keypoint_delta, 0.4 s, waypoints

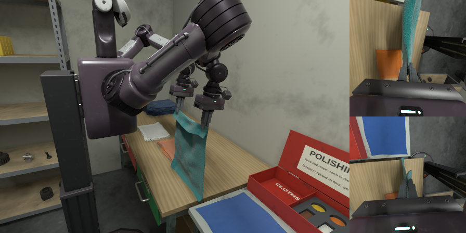R 126 277 659, -13 99 -6, -89 -15 -44, 4. L 27 278 858, -13 99 -6, -88 -14 -45, 4. Base. Camera 1441, 1 34 94, 100 -3 0

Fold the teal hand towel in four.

R529530515497499497505500501 L529529515505501501497500497 B500500500
